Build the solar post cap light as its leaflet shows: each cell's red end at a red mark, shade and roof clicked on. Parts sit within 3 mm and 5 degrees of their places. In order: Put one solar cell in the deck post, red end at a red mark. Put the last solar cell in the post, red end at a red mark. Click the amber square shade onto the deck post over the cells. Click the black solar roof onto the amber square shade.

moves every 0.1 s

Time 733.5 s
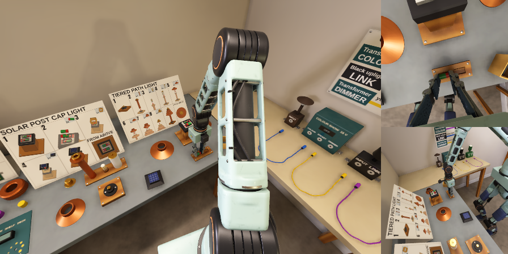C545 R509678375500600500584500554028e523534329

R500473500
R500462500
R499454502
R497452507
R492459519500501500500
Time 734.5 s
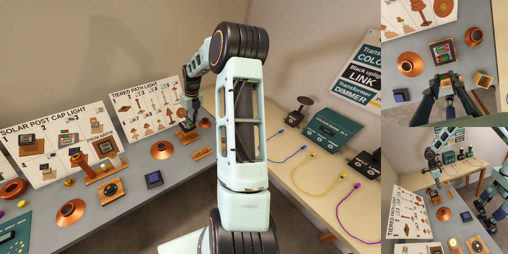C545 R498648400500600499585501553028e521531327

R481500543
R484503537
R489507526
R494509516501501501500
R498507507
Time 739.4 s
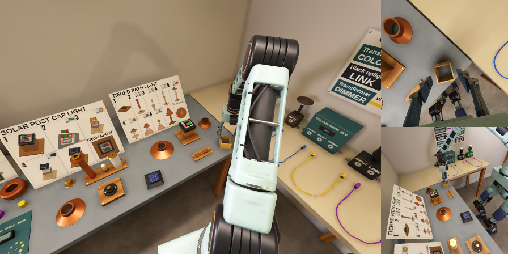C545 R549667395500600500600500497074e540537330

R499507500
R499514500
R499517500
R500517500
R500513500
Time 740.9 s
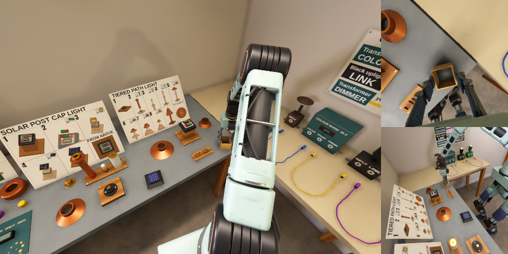C545 R549676395500600500600500497057e540542334

hold
hold
hold
R500491500
R500481500
R500469500500497500500e503483486
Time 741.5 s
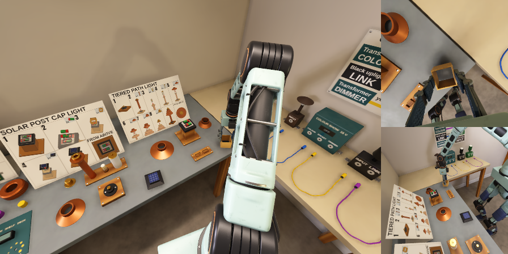C545 R549672395500600500600500497056e540540332

R499461499500494500500
R497454500500492500500
R491452502499490500500
R478460507499489500500
R464470512499489500500
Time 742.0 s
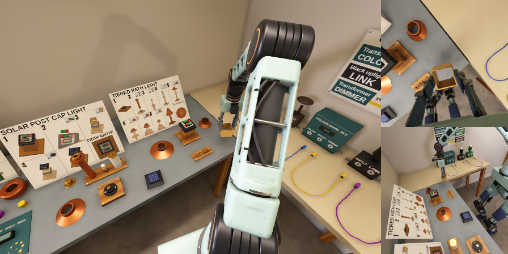C545 R544649396500600500599500513056e538529323

R455483516500489500500
R452492517500488500500
R451497517500488501500
R450497517500488501500
R450497516500489500500
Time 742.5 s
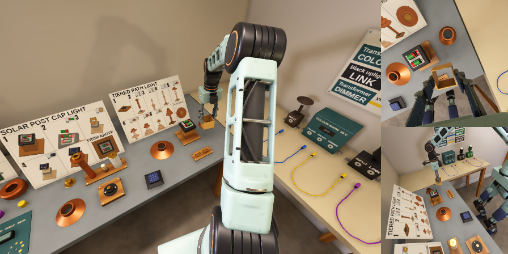C545 R518644405500600499594500535056e528532328

R451497516501489500500
R455498515501490501500
R460500513500491501500
R472504510500493500500
R483507506500495500500
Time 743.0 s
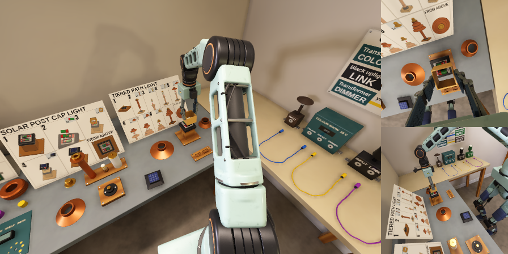C545 R496644412500600499586500551056e518539334

R493506503
R499503501
R500502500
hold
R500500500
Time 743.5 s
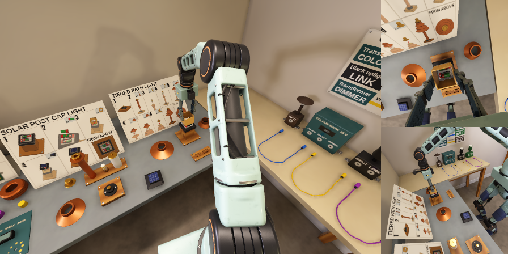C545 R494646412500600499585500553056e517541335

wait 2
R500501500
R500503500500499500500
R500505500
R500506500
R500505500
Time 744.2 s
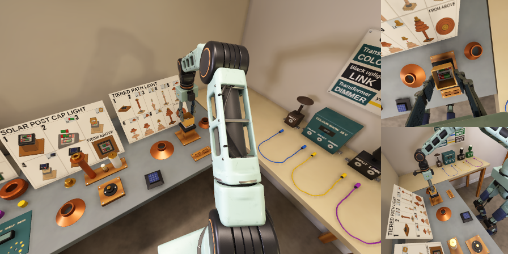C545 R494648412500600499585501553056e517542335

R500505500
R500505500
R500505500
R500505500
R500506500
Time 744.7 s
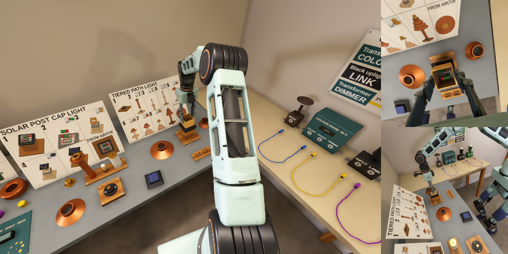C545 R494651413500600499585500553056e517543336

R500504500
R500502500
hold
hold
R500506500
R500511500
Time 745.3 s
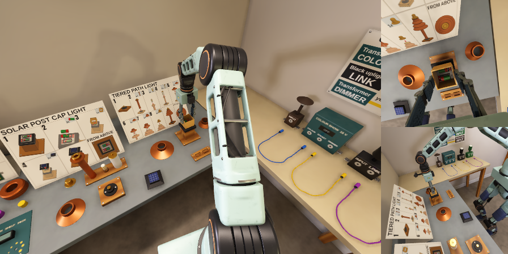C545 R493651413500600500585500553056e517543337

R500516500
R500520500
R500522500
R500523500
R500523500
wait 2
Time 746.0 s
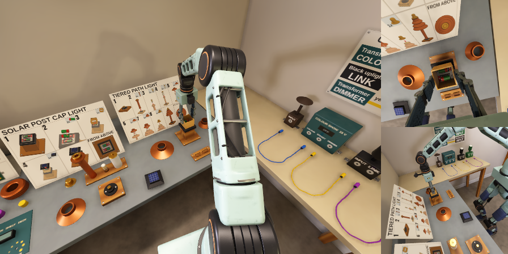C545 R493652414500600500585500553056e516544339

R500513500
R500504500
R500500500
R500498500
hold
hold
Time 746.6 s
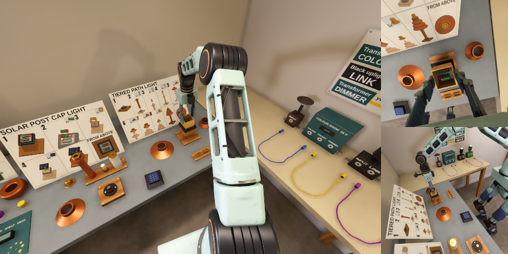C545 R494651412500600500585500553056e517543336

R500498500499500500514
hold
hold
hold
hold
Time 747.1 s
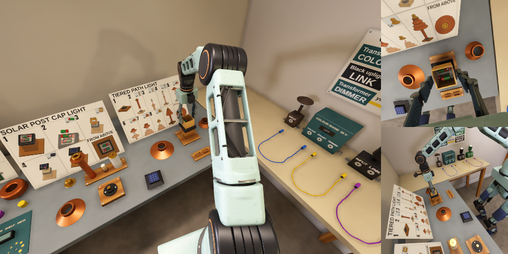C545 R494651413500600499585500553071e517543336

hold
R500486500
R498473497
R492474485
R484488471500501500497
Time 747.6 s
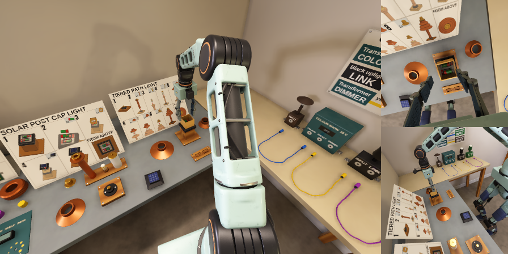C545 R491642408500600500585500553070e516538333

R478499461500502500500
R475505455500502500500
R474508452500502500500
R473509452500503500500
R473509452499503500500
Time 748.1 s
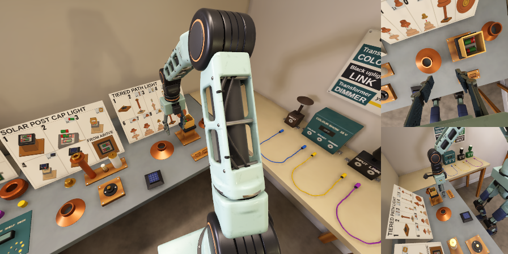C545 R478645383500600501587500549068e511525320

R474508452499502500496e492487482
R474509452499502500500
R474509453499503500500
R473509452499503500500
R474509454500502501500
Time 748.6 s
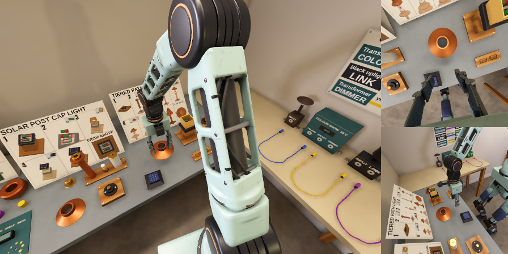C545 R464650357500600500589500545064e505519309

R475516455499502501500
R477524460499502500500
R484533472499502500500
R491536484500502500500
R497531494
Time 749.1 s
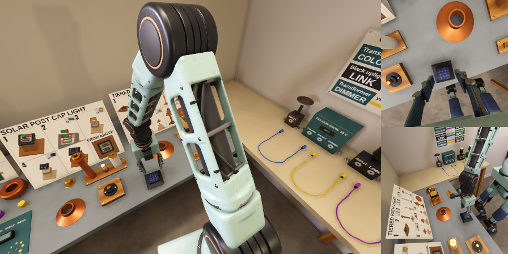C545 R455665341501600500591499541064e494521308

R499521498499501501500
R500511500
hold
hold
hold
hold
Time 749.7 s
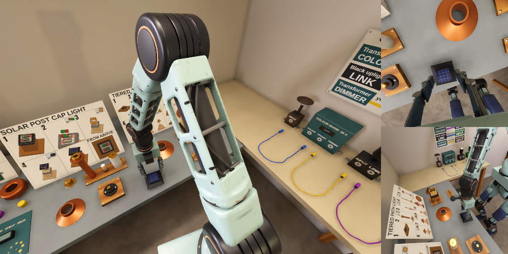C545 R455669341499600500591501541064e492525312

R500506496
R500513493
R499517494501500500500
R499517496
R500513497
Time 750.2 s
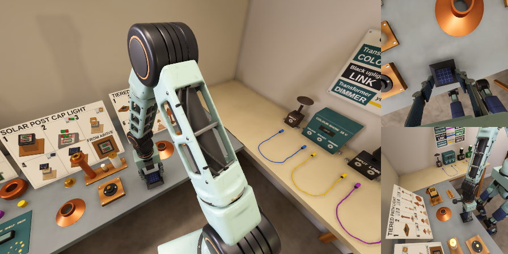C545 R455677339500600500591500541064e488528313

R500508499
R500504500
hold
hold
R500500500500500501477
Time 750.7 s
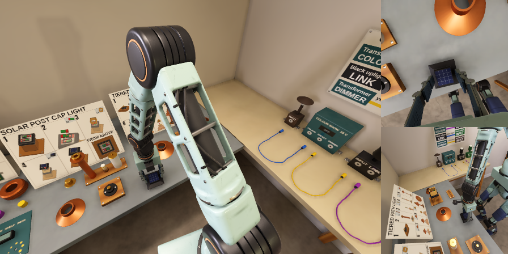C545 R455678339499600500591500541064e486529314

hold
hold
hold
hold
hold
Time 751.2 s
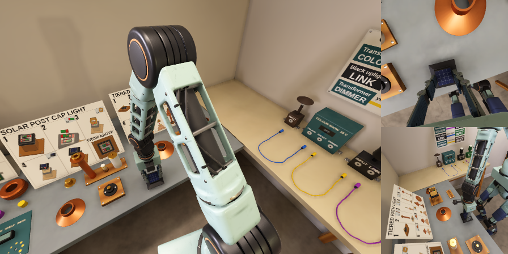C545 R455678338499600500591501541047e487529314

R500500500500500500491
hold
hold
hold
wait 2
R500491500
